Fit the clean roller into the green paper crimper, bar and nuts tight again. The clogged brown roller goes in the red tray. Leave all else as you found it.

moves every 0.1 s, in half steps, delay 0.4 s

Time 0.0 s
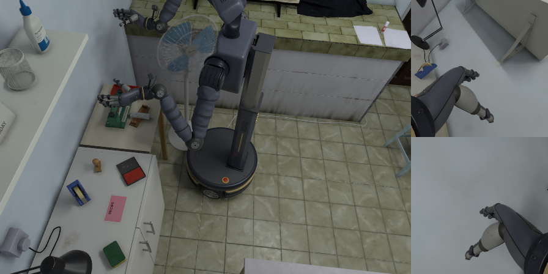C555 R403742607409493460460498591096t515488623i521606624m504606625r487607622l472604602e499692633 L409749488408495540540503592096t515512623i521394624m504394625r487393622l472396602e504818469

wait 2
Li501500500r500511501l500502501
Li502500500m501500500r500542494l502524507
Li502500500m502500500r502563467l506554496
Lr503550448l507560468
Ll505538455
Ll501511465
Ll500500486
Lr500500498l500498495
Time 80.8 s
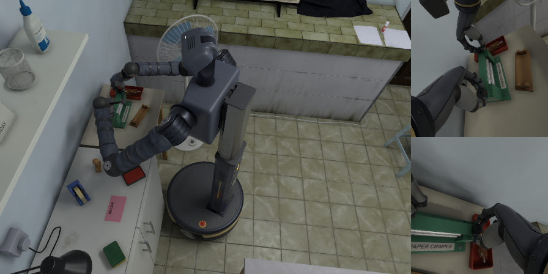C555 R396826558500600500410500544021t515529623i524565625m506565624r490540565l479539559e490799578 L392826515501600500524500403022t515472624i524436625m507434624r490460564l479461558e419796418

R498500501502606499500t508525491i497488497m499488496r500500498l500500498e437486422 L500500500500604500500t498483495m500507498l500500498
R501500502502574499500t506511497i499496499m499495498r499500500l500499500 L504498499500574500500t495493498i500505498m500502499r500499500l500500499
R503498501t504499500i500502500m500499499r500500501l500499502 L504498499500532500500t493502500i501501499m500498500r500500502l500500501
R506498501500508500500t505498501i500503500m500501500r500500502 Lt492504501i501499500m501496501
Rt505497501i500504500m500501500l500500501 Lt492505500i500498500m501495500r500500501
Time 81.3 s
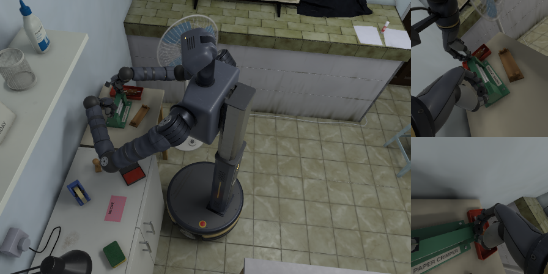C555 R395826558500600499450501587020t508530623i525562624m507567624r490540561l479540555e479799564 L391826515500600500465500406019t525470623i523434625m505437624r491460560l479461555e413790426

Rm500501500 Lt493503500m501497500
hold
Ri500501500 Lt498500500
Rt501498500
Rt502498500i499501500m500499500r500500502l500500502
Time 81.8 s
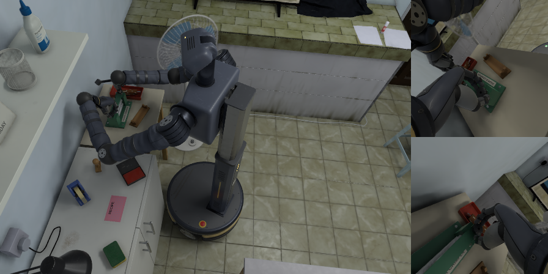C555 R396825558500600500472500596026t510527624i525567625m507569625r490540562l479539556e477798561 L392825515500600500445500417026t521474624i524433625m506433624r491460562l479461555e412789429

Rt503498500i499501500m499500500
Rt503499501r500500502 L500498500
Ri500501501r500500502l501500501
Rl501500501
hold
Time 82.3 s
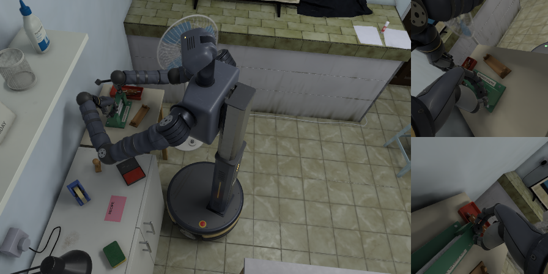C555 R396825558500600500472500596029t513524624i524568625m507569625r490540564l478539558e477798561 L391825515500600500445499417027t519475624i524432625m506432624r491460562l479461555e412789429

R500492500500498500500t500494500i500507500m500507501l500500501 L501494502500498500500t499508501i500492501m500492501r500500501l500500502
R500476500502492499500t500485500i500515500m500515501 L503478501500492500500t498515501i500484501m500484501r500500502
R507464503503484501500 L507464496503484498500t498514501
R521460503508478505500 L517460489508478497500t498509500r499500502l500500502
R535464506513474506500 L530464483511474495500m500497500r499500502
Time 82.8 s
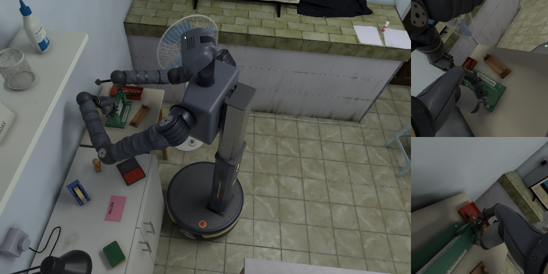C555 R396825558500600500471500596033t515523625i524571626m506571625r490540566l479539559e476798561 L392825515500600499445500416030t518476624i524430625m506430624r491460562l479461556e412789429

R545468507516472506500 L541468478516472492500l500500502
R549470509515472509500 L545472478519472492500r500500502
R550472511517472511500 L545472478519472492500r500500501
R549474509517474511500 L543472479517474494500
R543478508513476508500 L537478480517478496500e533514448
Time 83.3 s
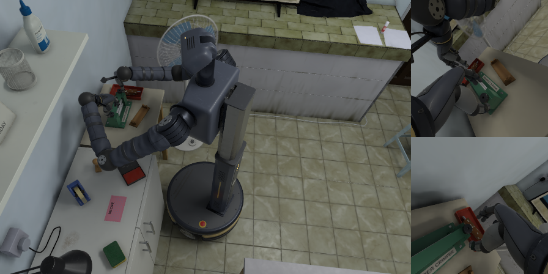C555 R402815559495600509452490587060t515509625i524584626m506584626r490540566l479539560e483799570 L398815512503600508464509407059t516490624i524416626m506416625r490460565l478461559e415790418

R530484506509482506500 L526484485512482497500
R514492503 L513492494
R503498501500498500500
L498502501500500500500
hold
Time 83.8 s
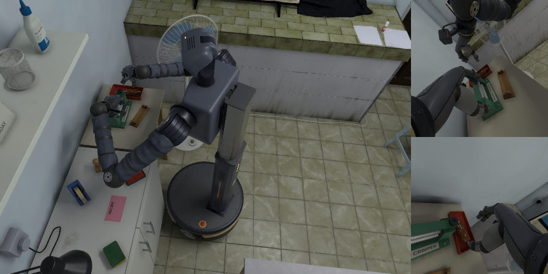C555 R414808562483597519435474571060t515509625i524584626m506584626r490540566l479539560e496800582 L409808507504597525487525404059t516490624i524416626m506416625r490460566l478461559e423794402

hold
hold
hold
hold
hold
